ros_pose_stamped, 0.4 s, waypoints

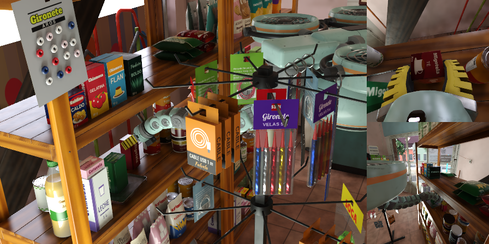R 714 -413 118, 57 -54 -62, -69 -72 -1, 55. Camera 889 1190 898, -22 -89 -40, -96 26 -5
pose: {position: {x: 0.7139, y: -0.4133, z: 0.1183}, orientation: {x: 0.834, y: -0.338, z: 0.406, w: 0.158}}
gripper: {position: 0.0553}

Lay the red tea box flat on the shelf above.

pose: {position: {x: 0.6525, y: -0.3646, z: 0.1508}, orientation: {x: 0.786, y: -0.210, z: 0.522, w: 0.256}}
gripper: {position: 0.0431}
